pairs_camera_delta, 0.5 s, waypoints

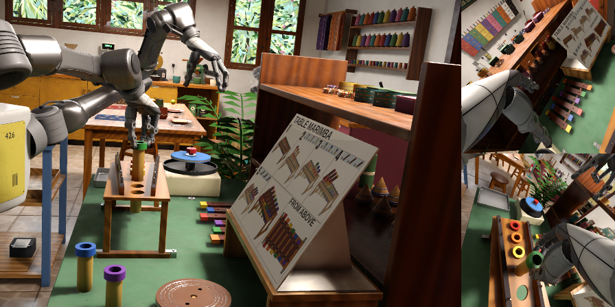R -247 -30 1261, -10 97 20, 45 -14 88, 32, tips 15 26 134, 26 75 135, 7 75 135, -11 47 60. L -85 -214 1457, -10 97 21, -94 -15 29, 104, tips 9 10 133, 26 -112 135, 7 -113 135, -11 -43 71. Base. Camera 521, 9 -97 -21

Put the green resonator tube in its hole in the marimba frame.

R: position x=-7 y=+71 z=+14 rotation rx=-0.2 ry=+0.5 rz=+0.3 grip=-15 thumb thumb_x=+0 thumb_y=+16 thumb_z=-4 index index_x=-1 index_y=-8 index_z=-2 middle middle_x=+0 middle_y=-7 middle_z=-2 ring ring_x=+0 ring_y=-1 ring_z=+0 | L: position x=+0 y=+0 z=+0 index index_x=+0 index_y=+0 index_z=+0 ring ring_x=+0 ring_y=+0 ring_z=+0 | base forward=+0 left=+0 turn_left=+0.0
